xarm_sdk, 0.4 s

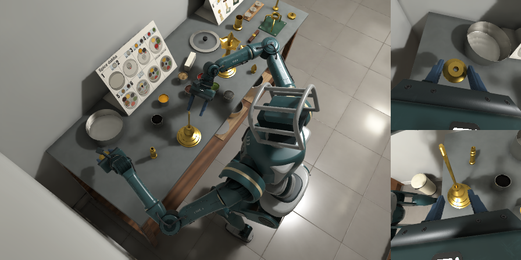R 422 19 964, -11 73 -68, 99 15 -1, 56. L 629 431 900, 74 -7 -67, -9 -100 0, 56. Base. Camera -21 667 2201, 27 -40 -88, -81 -59 2
right.set_servo_cartesian([421.6, 18.6, 963.7, -179.6, -47.2, 98.3])
right.set_gripper_position(431)
left.set_servo_cartesian([628.8, 431.2, 899.9, 179.8, -47.8, -5.1])
left.set_gripper_position(431)
base.move(0.0, 0.0, 0.0)

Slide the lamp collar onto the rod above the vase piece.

right.set_servo_cartesian([421.5, 18.4, 963.7, -179.6, -47.2, 98.3])
left.set_servo_cartesian([570.4, 354.0, 945.6, 180.1, -47.8, -24.5])
left.set_gripper_position(348)
base.move(-0.2, -0.2, 0.0)
